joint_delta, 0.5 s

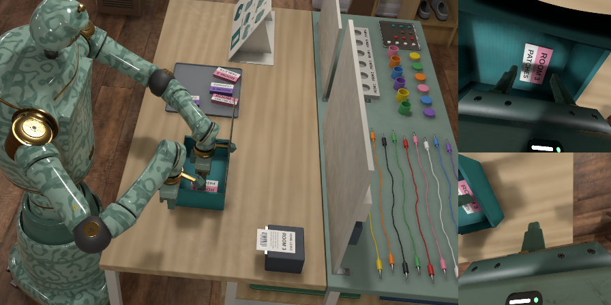R joints 73 48 -63 115 124 -130 109, 449 -223 150, 1 0 -100, -1 -100 0, 0. L joints 71 -1 -67 67 95 -120 99, 528 -25 60, 1 0 -100, -2 -100 0, 66. Torso joints 288. Base. Camera 611 -1272 1476, 0 70 -72, 100 7 6

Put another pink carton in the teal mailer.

R499499500499498500500500 L539645522701644390582519 B500500500
